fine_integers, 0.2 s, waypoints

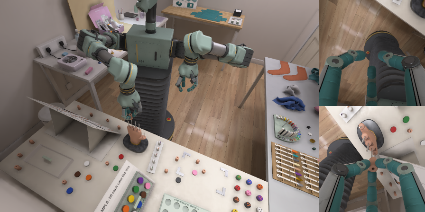R 556 16 264, 0 0 -100, 25 -97 0, 12, tips 0 -12 146, 14 8 146, -12 8 146. L 375 251 324, -1 0 -100, 70 -71 -1, 28, tips 0 22 147, 19 -11 147, -19 -11 147. Base. Camera 1009 195 844, -68 -7 -73, -16 99 6
55586,1646,26425,-31116,-3983,-6,1215,0,-1185,14633,1378,801,14603,-1230,753,14615,37474,25064,32366,-29024,-11928,69,2788,0,2190,14679,1935,-1096,14685,-1865,-1107,14672,0,0,0

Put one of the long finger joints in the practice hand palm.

55448,1751,25605,-31034,-3905,38,0,0,-410,14291,353,228,14052,-54,200,14015,37475,25046,32372,-29017,-11925,58,2811,0,2189,14684,1942,-1095,14692,-1890,-1132,14684,6,4,-1
